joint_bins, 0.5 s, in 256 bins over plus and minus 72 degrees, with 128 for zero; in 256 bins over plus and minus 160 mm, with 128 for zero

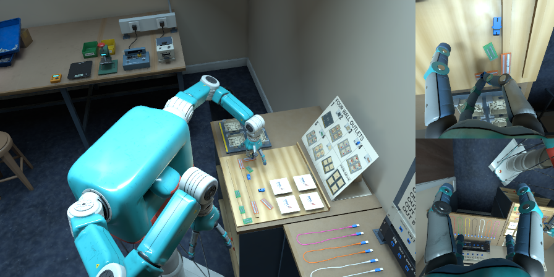R joints 96 53 -49 103 113 -115 -11, 382 -172 1314, 0 0 -100, 0 100 0, 126, tips 0 -73 123, 72 0 123, 0 72 123, -72 0 123. L joints -20 73 -3 115 -115 79 -86, 239 520 900, -5 3 -100, -27 -96 -2, 0, tips 0 6 122, 76 0 121, 0 -7 122, -81 0 120. Torso joints 568. Base. Camera 682 -598 2170, -38 62 -69, 88 47 -7

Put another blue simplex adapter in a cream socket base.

128 128 128 128 128 128 128 255 128 128 128 128 128 128 128 128 128 128 128 128 105 119 160 102 135 116 157 0 128 128 128 128 128 128 128 128 128 128 128 128 128 128 128 128
